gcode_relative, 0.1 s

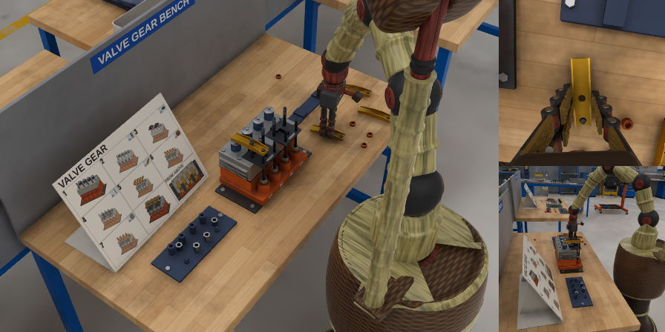R 505 -289 27, 1 0 -100, 34 -94 0, 27. Base. Camera -424 941 1451, 50 -47 -72, -70 -71 -2

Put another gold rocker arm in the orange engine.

G91 G1 X-2.7 Y2.7 Z6.0 A0.0 B0.0 C0.0 S17.6
